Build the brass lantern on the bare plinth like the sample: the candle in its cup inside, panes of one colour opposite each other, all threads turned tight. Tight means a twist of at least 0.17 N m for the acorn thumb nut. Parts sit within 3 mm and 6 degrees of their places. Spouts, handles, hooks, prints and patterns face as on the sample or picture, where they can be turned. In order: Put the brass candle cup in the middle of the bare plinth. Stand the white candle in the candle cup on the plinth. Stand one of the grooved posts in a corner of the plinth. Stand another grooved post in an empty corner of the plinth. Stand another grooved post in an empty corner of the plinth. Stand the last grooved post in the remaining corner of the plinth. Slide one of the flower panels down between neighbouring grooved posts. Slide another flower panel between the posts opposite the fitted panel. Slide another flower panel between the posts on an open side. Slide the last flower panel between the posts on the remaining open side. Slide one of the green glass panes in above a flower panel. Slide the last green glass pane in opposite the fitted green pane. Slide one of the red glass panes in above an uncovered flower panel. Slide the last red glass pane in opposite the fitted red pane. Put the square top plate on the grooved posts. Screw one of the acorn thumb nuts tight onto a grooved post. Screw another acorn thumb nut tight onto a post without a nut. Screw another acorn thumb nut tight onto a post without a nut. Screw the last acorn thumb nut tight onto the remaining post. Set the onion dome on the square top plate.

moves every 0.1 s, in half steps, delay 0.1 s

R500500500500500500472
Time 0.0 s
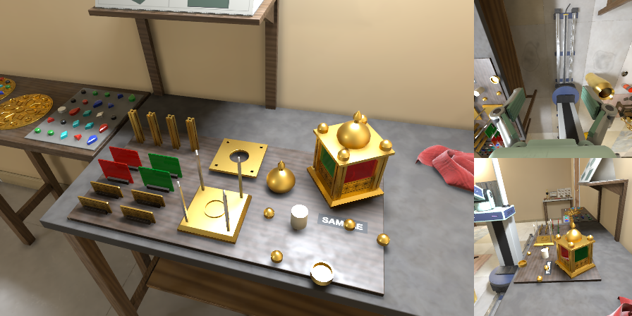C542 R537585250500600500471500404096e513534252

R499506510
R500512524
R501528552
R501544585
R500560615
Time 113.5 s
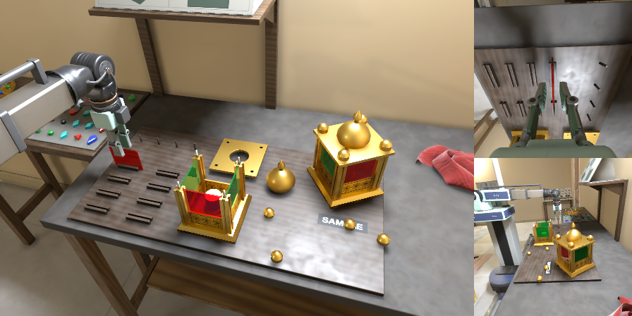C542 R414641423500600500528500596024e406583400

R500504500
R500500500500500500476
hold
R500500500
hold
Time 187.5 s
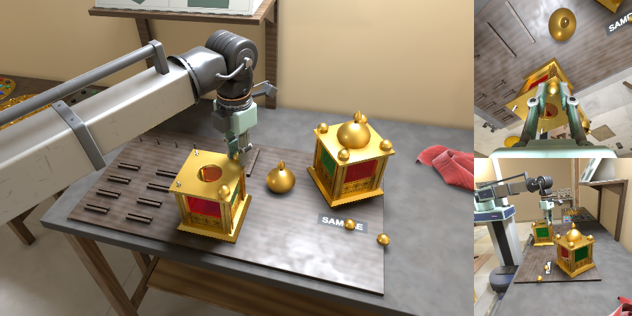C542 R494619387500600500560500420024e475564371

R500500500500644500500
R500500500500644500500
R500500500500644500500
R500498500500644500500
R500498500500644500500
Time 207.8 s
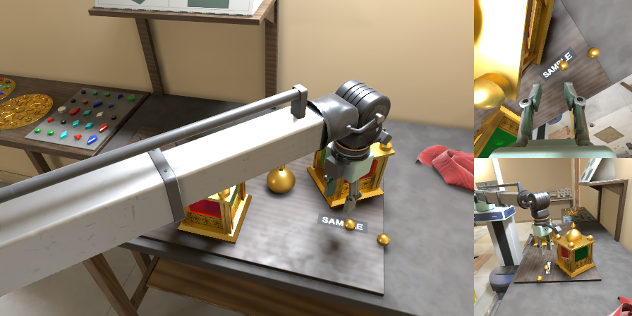C542 R549638369499600500567500426042e527581357

R540556486500466498500
R521550494500484498500
R506532499
R500516500
hold
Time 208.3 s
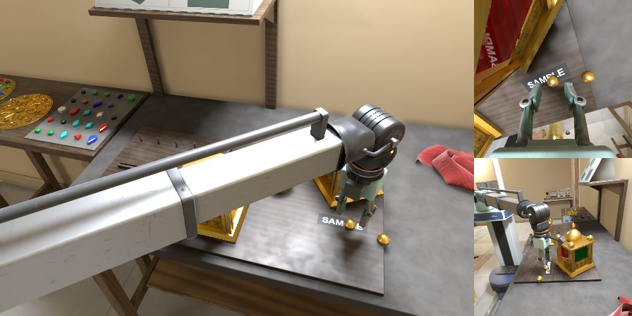C542 R554647367500600500578500437042e532588355

hold
hold
hold
R500514500
R500530500
R500542500
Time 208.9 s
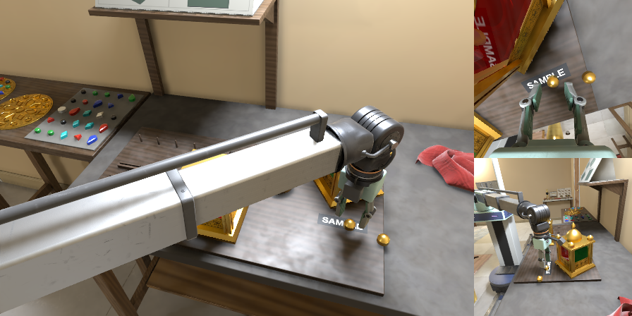C542 R554649367500600500578500437042e532589355

R502540502
R500528502
hold
R500506500
R500500500500500500460
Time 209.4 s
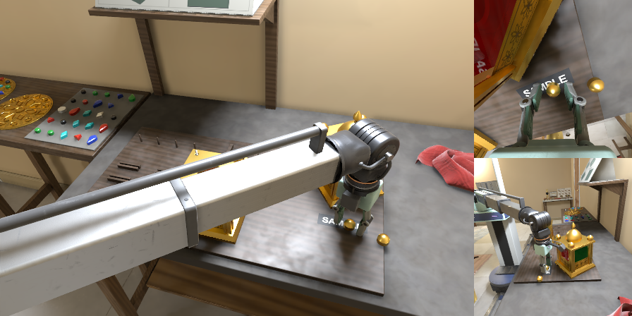C542 R554655367500600500578500437042e532595356

R500500500500500500460
R500500500500500500460
R500500500500500500473
hold
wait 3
R500482500
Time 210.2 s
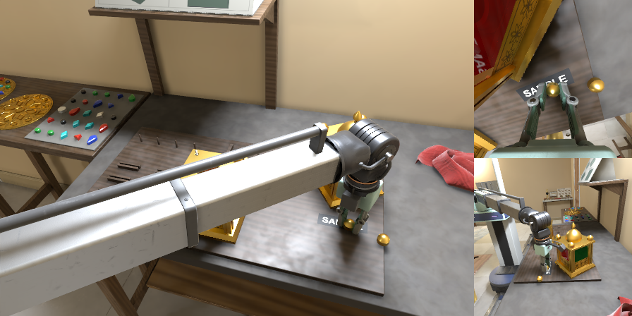C542 R554655367500600500578500437024e532596356

R498460500500498500500
R486420501500484500500
R468390501500464500500
R438374502500428500500
R409378503500396500500
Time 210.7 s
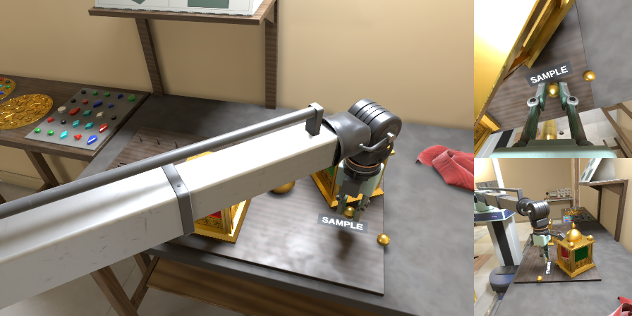C542 R550639368500600500588500452024e527581356

R383394502500372500500
R367412502500362500500
R353432505498360500500
R347446504498360500500
R343454506498360502500
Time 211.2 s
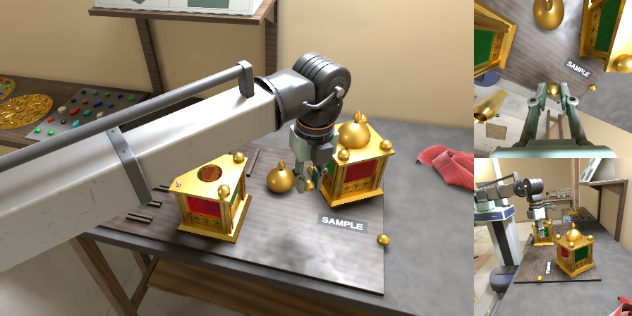C542 R522620369501600500589499546024e500565355

R343456504500358502500
R341456506500358502500
R343456504500358500500
R341458504500360500500
R343462506500362502500
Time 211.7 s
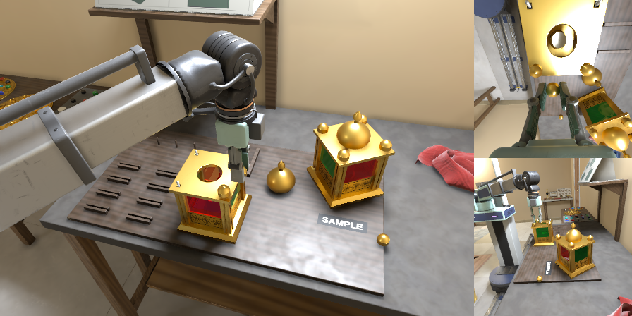C542 R488611370501600500506500600024e468557354

R351482505500380502500
R365504504500406502500
R405528502500442502500
R448538501
R482532502
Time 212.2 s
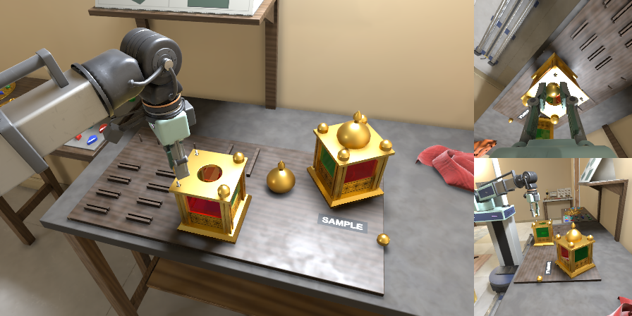C542 R464611370500600500447500585024e447557353

R496518502500498500500
hold
hold
hold
R500508498
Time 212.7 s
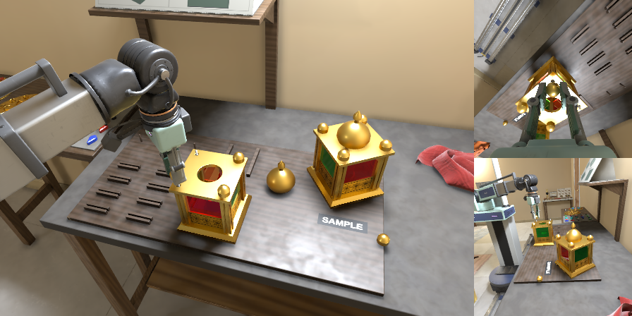C542 R462614371500600500445500584024e445560353

R500518498
R500526498
R500528500
R500520500
hold
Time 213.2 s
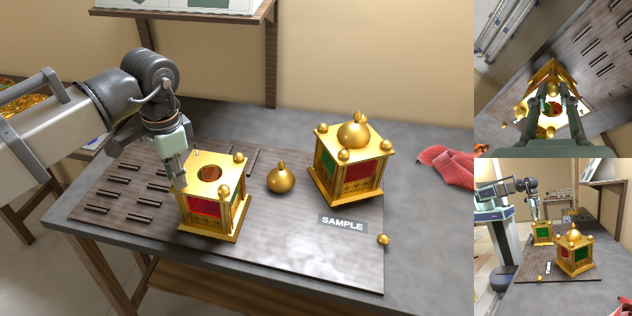C542 R462619370500600500445500584024e445564353

hold
R502502500500546500500
R502502500500594500500
R502502500500630500500
R502502500500640500500
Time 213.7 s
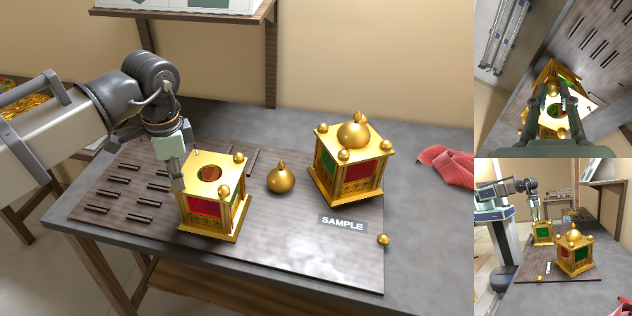C542 R462619370500600500473500596024e445564353

R502502498500644500500
R502502498500644500500
R502502498500646500500
R500502498500646500500
R500502498500646500500
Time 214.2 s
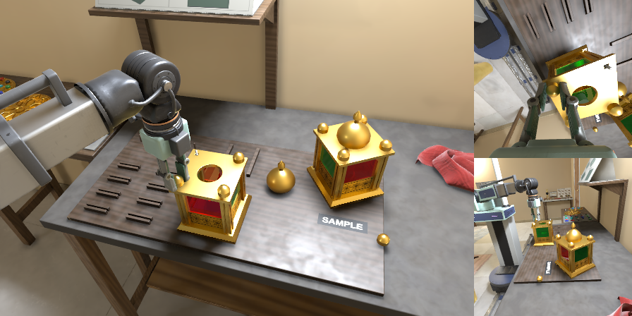C542 R462619371500600500576500564024e445564353

R500502498500644500500
R500502498500644500500
R500502498500644500500
R500502498500646500500
R500502498500646500500
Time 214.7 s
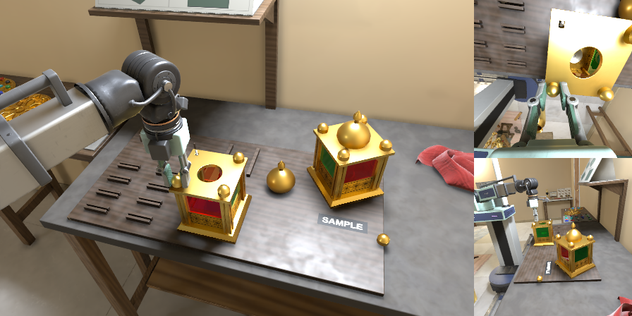C542 R463619371500600500597500477024e445564353

R500502498500646500500
R500502498500644500500
R500502498500644500500
R500502498500646500500
R500502498500646500500
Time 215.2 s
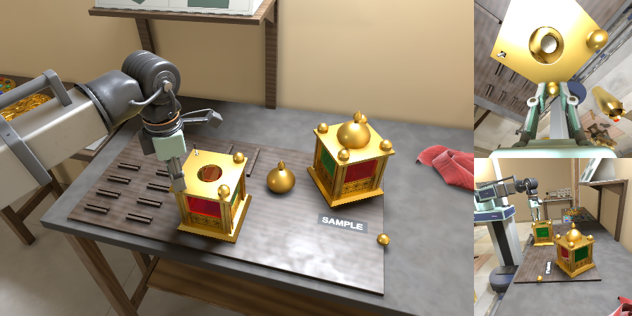C542 R463619371500600500518500402024e445564353

R500502498500646500500
R500502498500644500500
R500502500500644500500
R500502500500644500500
R500502500500646500500
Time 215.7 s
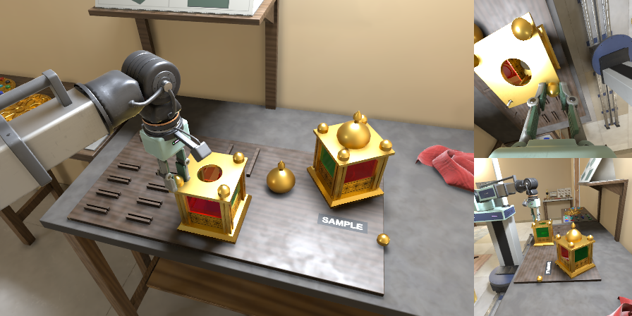C542 R463619370500600500431500427024e445564353

R500502500500646500500
R500502500500646500500
R500502500500644500500
R500502500500638500500
R500502500500598500500
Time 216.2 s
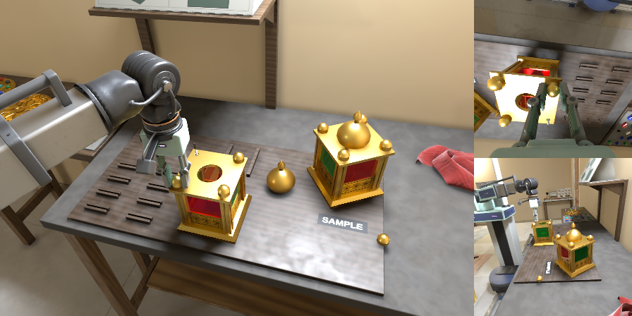C542 R462619370500600500406500533024e445564353

R500502500500554500500
hold
hold
hold
hold
R500502500500454500510
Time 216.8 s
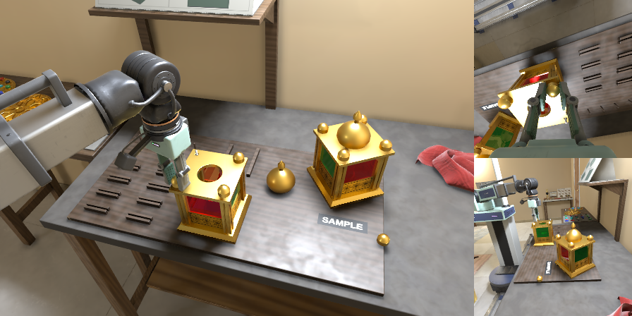C542 R462619370500600500416500554024e445564353

R500502500500408500500
R500502500500370500500
R500500500500360500500
R500498500500358500500
R500500500500356500500
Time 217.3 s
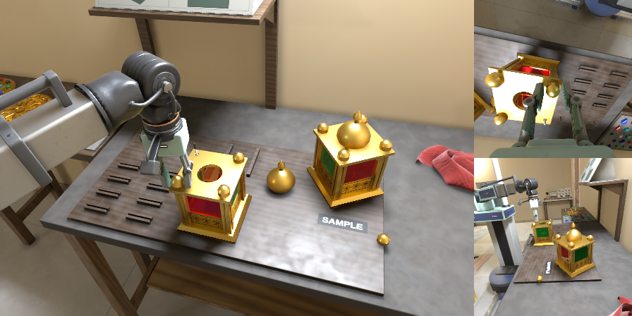C542 R462619370500600500401500485034e445564353

R500500500500356500500
R500500500500356500500
R500500500500356500500
R500500500500356500500
R500500500500356500500
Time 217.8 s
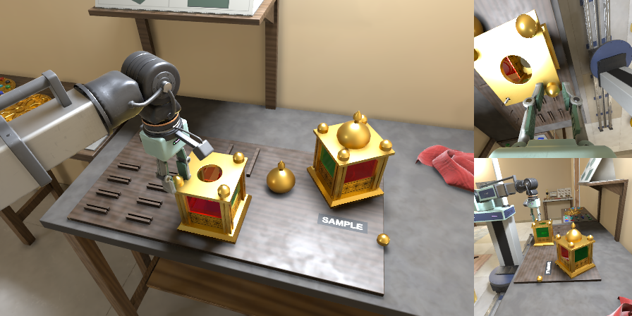C542 R462619370500600500464500407034e445564353

R500500500500358500500
R500500500500358500500
R500500500500356500500
R502500500500356500500
R500500500500356500500
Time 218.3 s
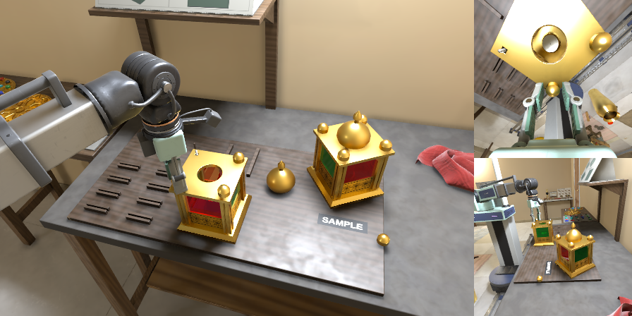C542 R462619370500600500554500416034e445564353

R500500500500356500500
R500500500500356500500
R500500500500356500500
R500500500500358500500
R500500500500358498500
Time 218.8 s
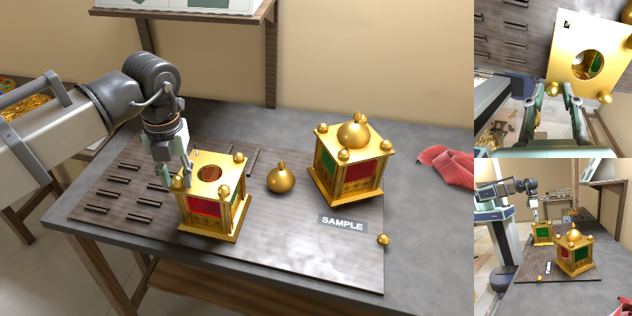C542 R463619370500600500599500515034e445564353

R500500500500356498500
R500500500500356498500
R500500500500356500500
R500500500500356500500
R500500500500356500500
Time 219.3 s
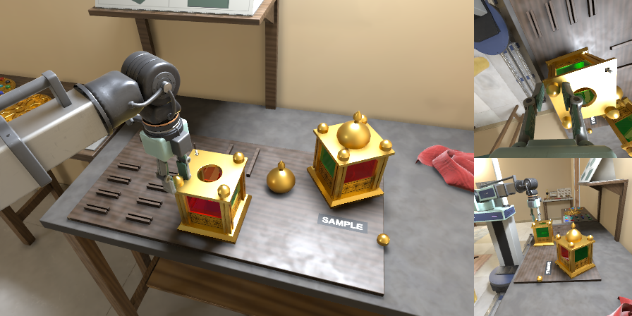C542 R463619370500600500537500593034e445564353

R500500500500356500500
R500500500500372500480
R500500500500450500500
R500500500500540500500
R500500500500608500500
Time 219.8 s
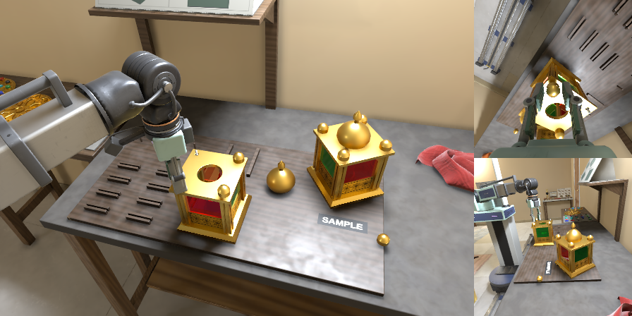C542 R463619370500600500461500592024e445564353

R500500498500634500500
R500500498500642500500
R500500498500644500500
R500500498500644500500
R500500498500644500500
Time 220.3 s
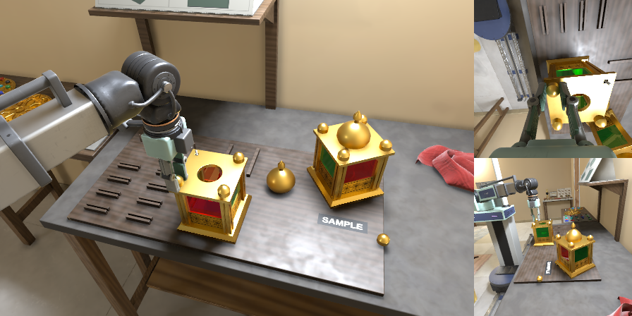C542 R462619371500600500553500585024e445564353

R500500498500644500500
R500500498500644500500
R500500498500644500500
R500500498500644500500
R500500498500644500500
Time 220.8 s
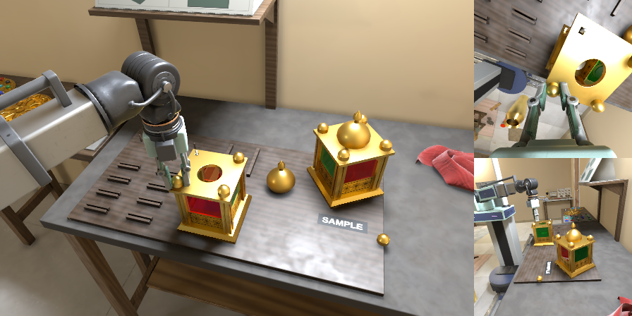C542 R463619371500600500600500496024e445564353

R500500498500644500500
R500500498500644500500
R500500498500644500500
R500500498500642500500
R500500498500642500500
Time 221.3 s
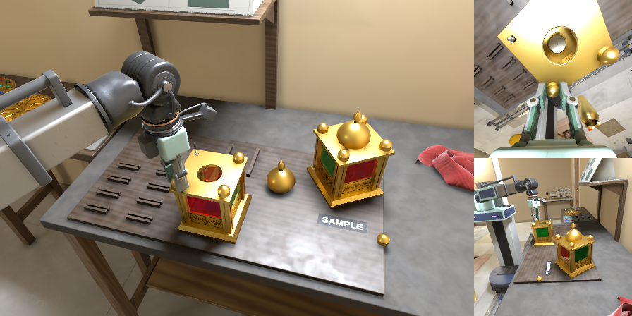C542 R463619371500600500547500411024e445564353

R500500498500644500500
R500500498500644500500
R500500498500644500500
R500500498500644500500
R500500498500644500500
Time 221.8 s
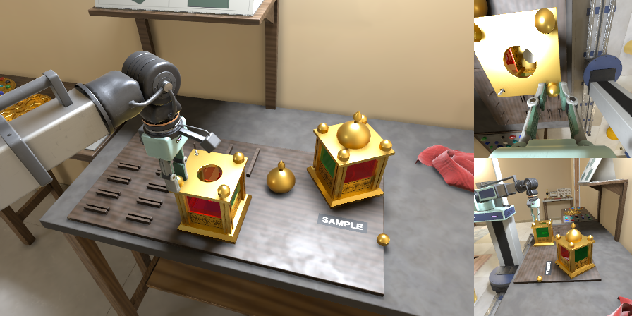C542 R463619370500600500447500415024e445564353

R500500498500644500500
R500500498500644500500
R500500500500644500500
R500500500500644500500
R500498500500636498500
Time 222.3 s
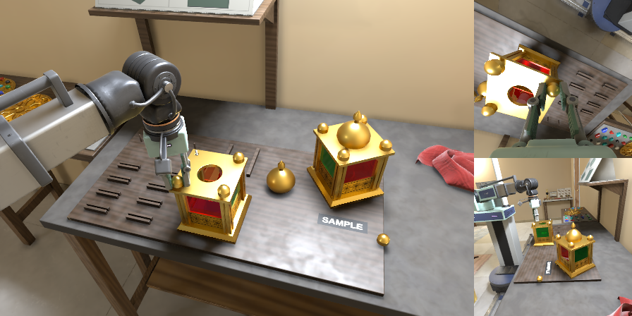C542 R463619370500600500400500504024e445564353

R500498498500598498500
hold
hold
R500498500500504500500
hold
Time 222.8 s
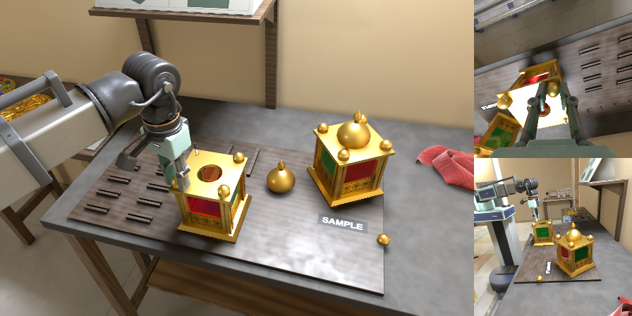C542 R463619370500600500416500554024e445564353

hold
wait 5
R500496498500454500510
R500496498500406500500
R500498500500370500500
R500500500500360500500
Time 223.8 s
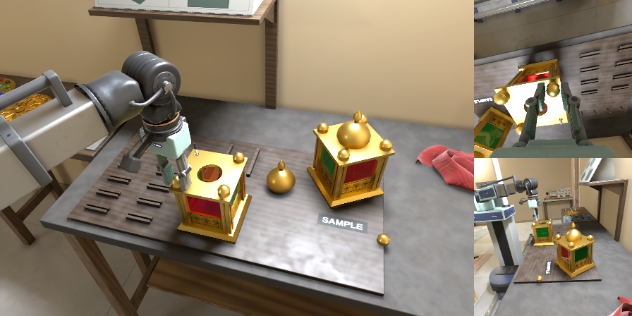C542 R463619370500600500403500526034e445564353

R500502500500358500500
R500500500500356500500
R500500500500356500500
R500500500500356500500
R500500500500356500500
